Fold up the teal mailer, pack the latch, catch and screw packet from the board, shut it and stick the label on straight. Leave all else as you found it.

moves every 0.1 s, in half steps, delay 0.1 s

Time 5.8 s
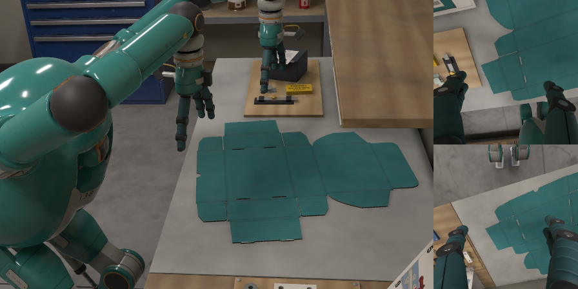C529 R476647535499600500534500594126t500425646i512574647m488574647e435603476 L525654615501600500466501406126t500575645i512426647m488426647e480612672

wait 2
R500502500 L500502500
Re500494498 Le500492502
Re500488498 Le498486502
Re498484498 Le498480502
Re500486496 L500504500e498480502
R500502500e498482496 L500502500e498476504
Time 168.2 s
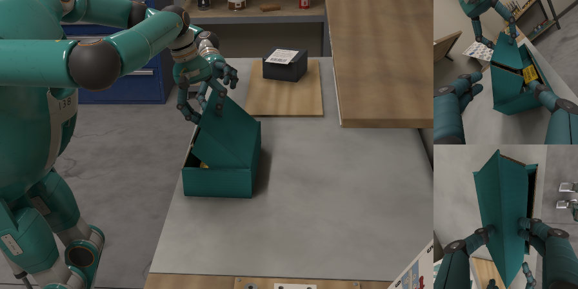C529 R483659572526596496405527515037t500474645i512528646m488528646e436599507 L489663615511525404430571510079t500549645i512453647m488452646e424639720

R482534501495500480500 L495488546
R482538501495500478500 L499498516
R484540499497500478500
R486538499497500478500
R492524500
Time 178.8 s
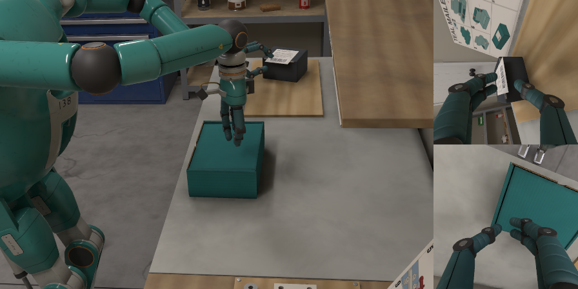C529 R498662549499600500476500597013t500485645i512514647m488515647e437601509 L529676697587530540473595487028t500523646i512478647m488478647e429627721

L531506516
L529504514500502500500
L518502507
L506502502
hold
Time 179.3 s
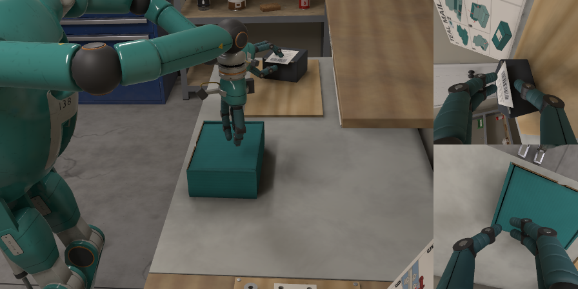C529 R498662549499600500476500597013t500485645i512514647m488515647e437601508 L535677699587530539473595488028t500523646i512478647m488478647e431628719

Lt500496500i500505500m500505500
Lt500495500
Lt500495500i500505500m500505500
Lt500495500i500505500m500506500
Lt500495500i500505500m500505500
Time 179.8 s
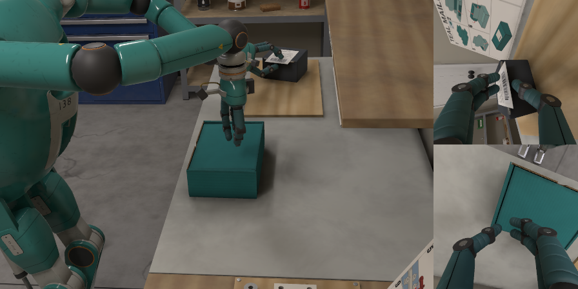C529 R498662549499600500476500597013t500485645i512514647m488515647e437601508 L535677699587530539473595488017t500518646i512483647m488483647e431628719

Lt500495500i500505500m500505500
Lt500495500i500506500m500506500
Lt500495500i500506500m500506500
Lt500495500i500506500m500506500
Lt500495500i500506500m500506500
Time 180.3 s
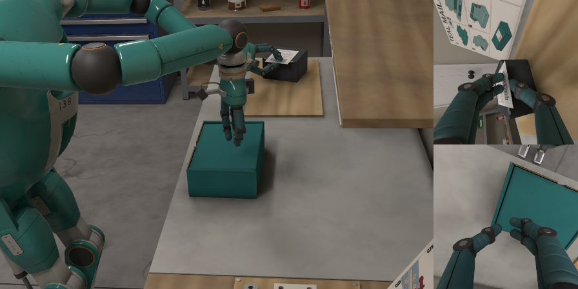C529 R498662549499600500476500597013t500485645i512514647m488515647e437601509 L535677700587530539473595488002t500510646i512491647m488491647e431628719

Lt500495500i500505500
Lt500496498i500503498m500503498
Lt500493496i500506497m500506497
Lt500490494i500508495m500508495
Li500508496
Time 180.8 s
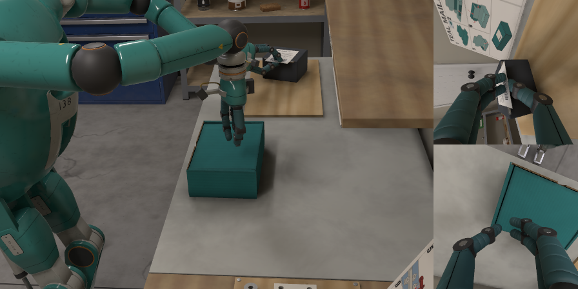C529 R498662549499600500476500597013t500485645i512514647m488515647e437601509 L536677700587530539473595488000t500508645i512493647m488494646e431628719

L500498500t500490495i500509496
L500490500m500508497
L500478500
L500468500
L498464498500500498500
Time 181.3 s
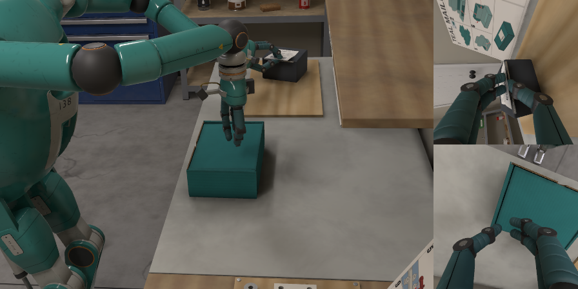C529 R498662549499600500476500597013t500485645i512514647m488515647e437601509 L536673700587530539473595488000t500507644i512494646m488495646e430626720

L498458498502500494500
L498454496504500492500
L491460475502506492500e498482506
L479472447500512494500e498486504
L467488418498520496500e498498502
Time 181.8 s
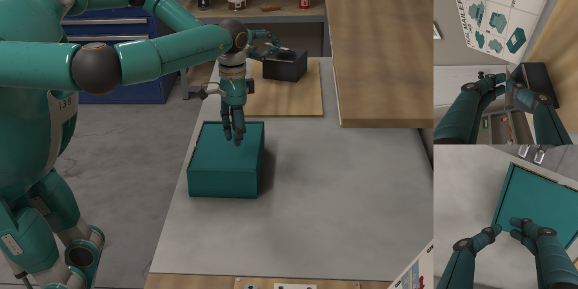C529 R498662549499600500476500597013t500485645i512514647m488515647e437601509 L533663694590524536478597490000t500507644i512494646m488495646e429622722

L460498399498526498500e498508500
L456504391496530498500e500512498
L456500389496530498500e502512494
L456502389496530498500e507514490
L456500389496530498500e509516488
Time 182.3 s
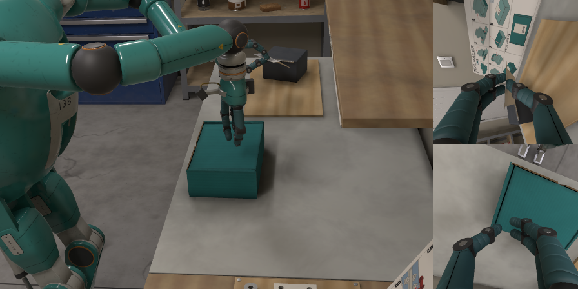C529 R498661549499600500476500597013t500485645i512514647m488515647e437601509 L522662665597523510478597493000t500507644i512494646m488495646e430625721

L456506389496532500500e511520485
L456502391496532500500e513522483
L458500391496532498500e515522479
L458502391496532498500e517524475
L458500389496532498500e520524471
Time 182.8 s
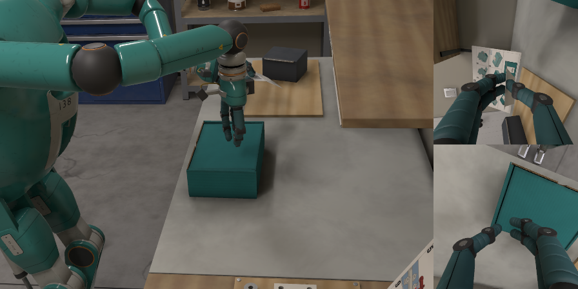C529 R498662549499600500476500597013t500485645i512514647m488515647e437601509 L510663635596521481478597496000t500507644i512494646m488495646e434630715

L456504389496532500500e520526467
L458502391496532500500e520524465
L458500391496532498500e522522461
L458504391496534498500e523522457
L458502391496534500500e523520455
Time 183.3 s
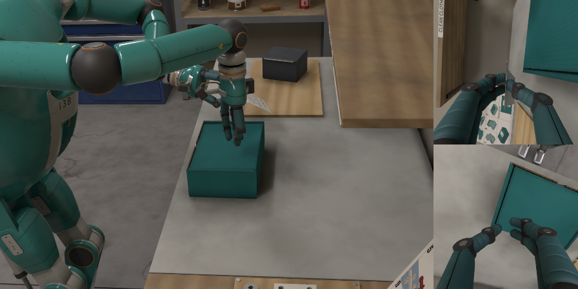C529 R498662549499600500476500597013t500485645i512514647m488515647e437601509 L498664604586519453479598500000t500507644i512494646m488495646e440637705

L458500391496534500500e523518453
L458502389494536498500e525516449
L460502391494536498500e523514449
L462502400496534500500e521510449
L476500438498522500500
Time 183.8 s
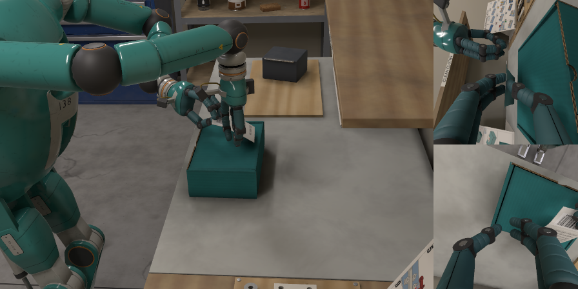C529 R498662549499600500476500597013t500485645i512514647m488515647e437601509 L486664575568515428480598503000t500507644i512494646m488495646e446642691

L491500477
L498500498500502500500
L500500502
L502502502500500502500
L502510502499498514500
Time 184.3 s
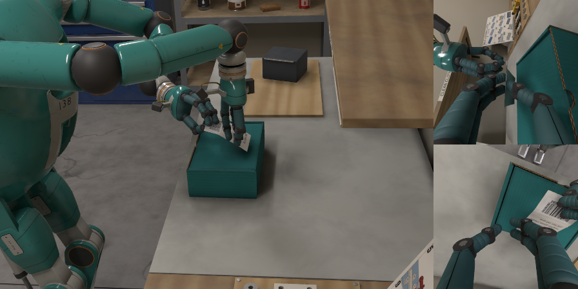C529 R498662549499600500476500597013t500485645i512514647m488515647e437601509 L485664572565516425480598503000t500507644i512494646m488495646e446642690

L500516502500498526500
L498518502502498532500
L498518500504498534500e518462495
L498518500504500534500e520458493
L498518502504500534500e518456495
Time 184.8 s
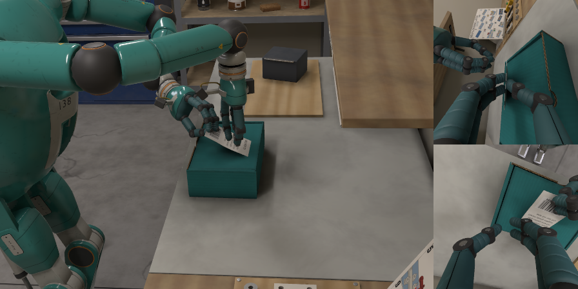C529 R498662549499600500476500597013t500485645i512514647m488515647e437601509 L484669572559534426454589504000t500507644i512494646m488495646e450635689

L500518502506500534500
L500512500506500532500
L500508500503500520500
L500504500
hold
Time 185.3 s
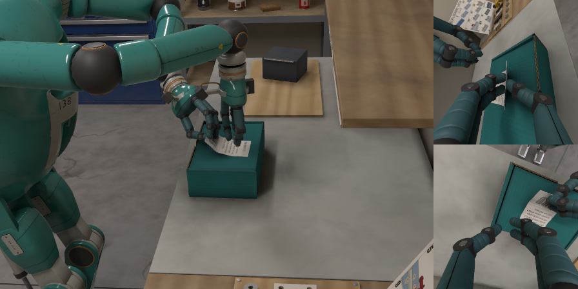C529 R498662549499600500476500597013t500485645i512514647m488515647e437601509 L484672572550548428436576507000t500507644i512494646m488495646e453627687

hold
R510516531
R520534561500502500500
R522544573500502500500
R520542563
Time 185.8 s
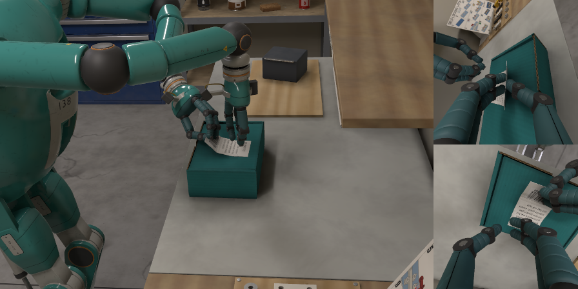C529 R502668559499600500477500597013t500485645i512514647m488515647e441605518 L484672572549548428436576507000t500507644i512494646m488495646e453627687

R514542541e512518543
R505540520
R502530506
R500522502
R500516500 Lt500492497i500508497m500509496
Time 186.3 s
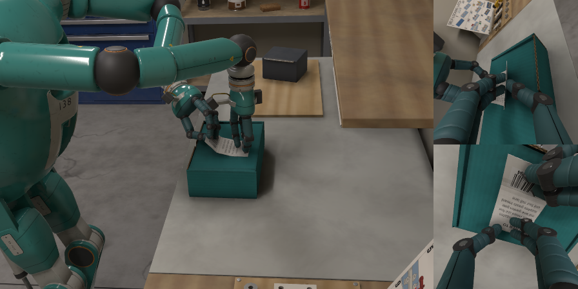C529 R504676565499600500477500597012t500485645i512514646m488515647e443609525 L484672572550548428436577507000t500507644i512494646m488494646e453627687

R500518500
hold
hold
hold
Ri500501501
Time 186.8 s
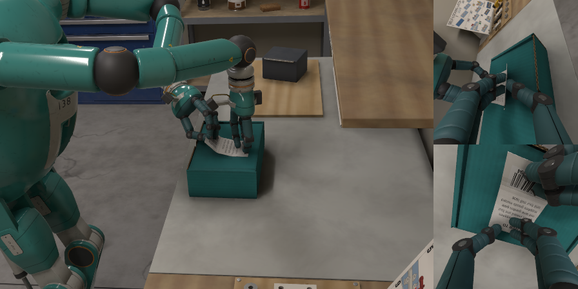C529 R504676565499600500477500597013t500484645i512514646m488514646e443610525 L484672572550548428436576507000t500507645i512494646m488494646e453627687

Lt500493497i500506497m500507497
R500520498i500502501 L504496498t500498499i500502499m500502499
R500522498m500501501 L506494498t500501500i500499500m500499500
Lt500502500i500498500m500498500
Lt500504500i500497500m500497500
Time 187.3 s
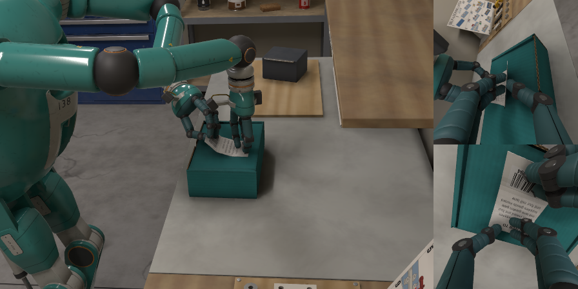C529 R504676565500600500477500597013t500484645i512514646m488514646e443610525 L484672572550548428436577507000t500508645i512493647m488493647e453627687

Rt500500501 L502498500t500505500i500495500m500495500
L498496500t500507500i500494500m500494500
L498496500t500507501
Ri500503501 L496496500
Lt500503500
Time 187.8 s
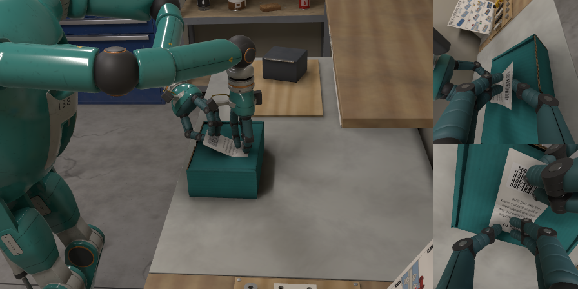C529 R504676565500600500477500597012t500485645i512514646m488514646e443610525 L484671572550548428436577507012t500517646i512487647m488487647e453627688

L496496500
Ri500502501
L496496500
L496498500500500502500t500499500
L496498500
L496498500t500498499
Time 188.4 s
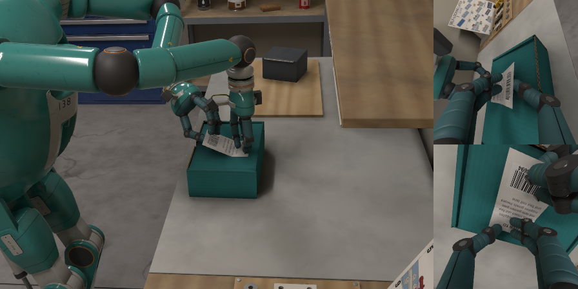C529 R504676565500600500478500597012t500485645i512514646m488515646e442610525 L484671572550548428436576507014t500518646i512487647m488487647e453626688

Lt500498499
Rt500499502 L496498500t500498499
Rm500501502
Rt500498502 L496498500t500498499
Ri500502501m500500501
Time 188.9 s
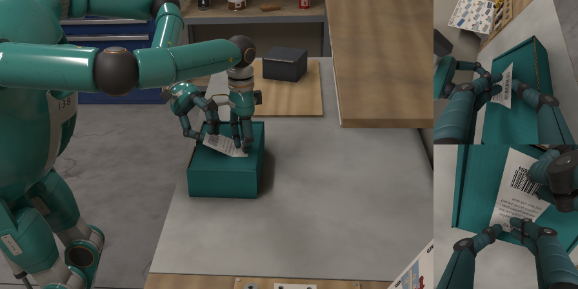C529 R504676565500600500478500597012t500485646i512515647m488515647e442609525 L483670572550548428436576507012t500516646i512487647m488487647e453626688

R500524500
Ri500501501
hold
Rt500497501
hold
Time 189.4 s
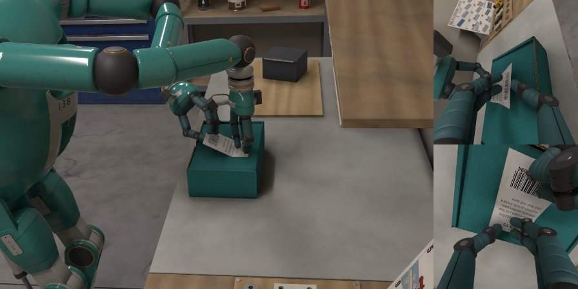C529 R504676565500600500478500597012t500485646i512515647m488514647e442609525 L483670572550548428436576507011t500515645i512487647m488487647e453626688

Ri500501500 Lt500499500
Rt500497501i500501500 L498498500
hold
L502500500
Ri500501500m500502501
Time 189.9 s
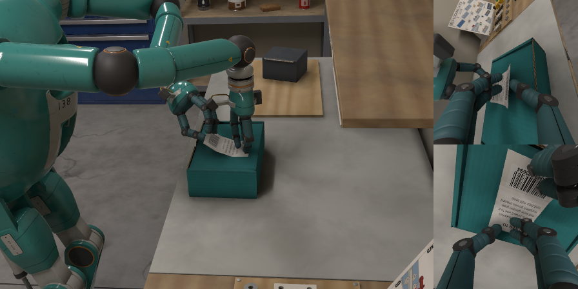C529 R504676565500600500478500597013t500484645i512515647m488514647e443610525 L482670572550548428436576507011t500514645i512487647m488487647e453626688

hold
Rt500498501
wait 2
Rm500503501
L504502500
hold
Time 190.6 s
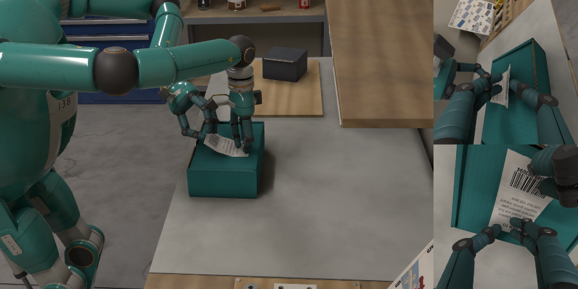C529 R504676565500600500478500597013t500484645i512515647m488514646e443610525 L482670572550548428436576507011t500514645i512487647m488487647e453626688

hold
L504502498
Rm500503501
Ri500499500
Rt500488502i500510500m500513501 L500500500
R500520498t500484502i500513500m500517501 L494494502
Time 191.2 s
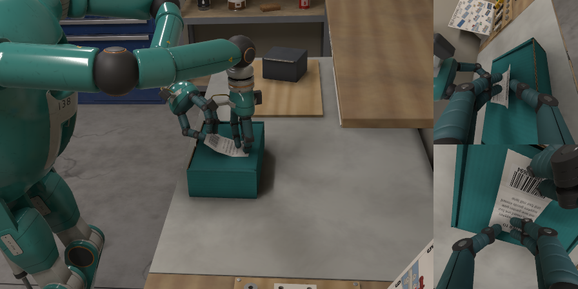C529 R504676565500600500478500597013t500485645i512515647m488514646e443610525 L482670572550548428436576507011t500514645i512487647m488487647e453626688

Rt500482502i500515500m500518501 L486496507t500509500i500491500m500491500
Rt500482502i500512500m500516501 L477502511t500517500i500483500m500483500
R498520496t500484502i500508500m500512501 L465514522t500523500i500477500m500477500
Rt500485501 L452528539i500482500m500482500e476522537
Rt500500501i500499500m500500501 L455528551
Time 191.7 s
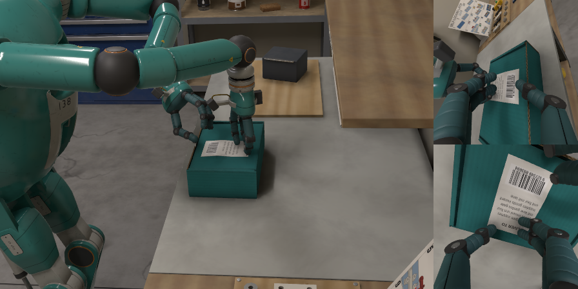C529 R504677566500600500477500597039t500474645i512530646m488529646e443610525 L476671576550548428436576507045t500532645i512470647m488470647e450629693

Rt500511498i500490499m500491499 L473512554
R496514494t500521494i500484497m500484497 L498490562t500502500
R496504496t500524492i500483496m500481496 L520466569
R492492498t500514495 L533448578m500499500e466414570
R482484505t500485505i500507503m500507503 L539438586e456400572
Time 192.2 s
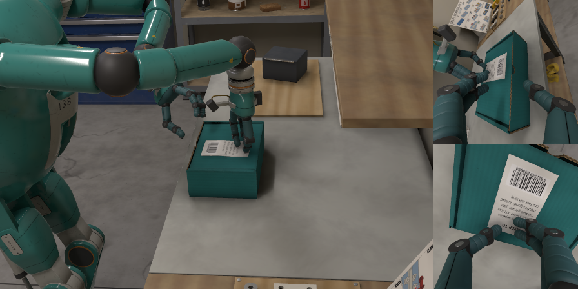C529 R504677565499600500477500597007t500492639i512516643m488516643e442609524 L473668593550548428436576507059t500539645i512463647m488463647e441619710

R465488512m500511504 L539438592e444400569
R445502519 L535442594
R449506517 L526454572
R469514510 L514480535
R490520503i500501500
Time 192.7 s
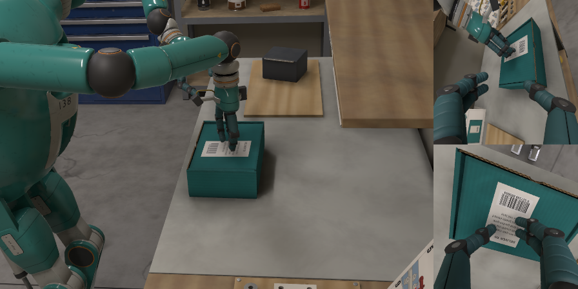C529 R493675569500600500477500597033t500474645i512524647m488524647e441608518 L482653615550548428436576507059t500539645i512463647m488462647e428599723

R500522500
R500518500
R500518500
R500514500
R500506500
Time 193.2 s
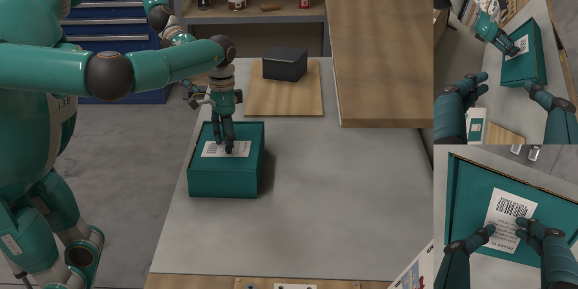C529 R493677569500600500478500597034t500473645i512525647m488524646e440609518 L482654615550548428436576507059t500539645i512463647m488462647e429599723

R496498500m500502501
R492490502t500501501
R478486503e497484486
R460494506m500500499e493486476
R460508506e493498480
